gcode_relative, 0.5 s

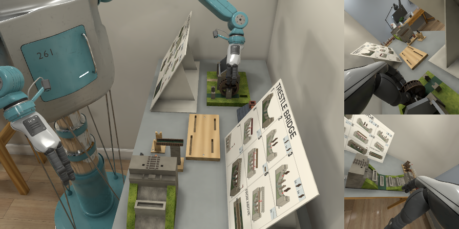R 405 -188 237, 0 0 -100, 100 0 0, 96, tips 15 -12 123, 21 106 124, 4 106 125. L 353 555 106, 2 -3 -100, -63 77 -3, 23, tips 15 -28 125, 21 -65 125, 4 -65 126. Base. Camera 955 -299 768, -58 51 -63, 69 73 -4

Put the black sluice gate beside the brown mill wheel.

T2 G91 G1 X0.1 Y-0.2 Z43.2 A0.0 B0.0 C0.0 S22.7
